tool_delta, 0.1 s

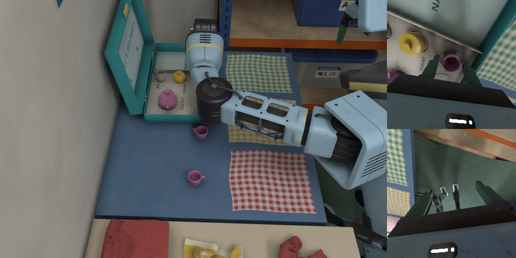R 547 782 1117, 0 100 0, 90 0 43, 110. L 35 914 1054, -1 100 6, 99 0 13, 55. Base. Camera 948, 0 75 66, 100 0 0

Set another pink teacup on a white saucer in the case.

R500500500 L500500495500500500500 B500500500
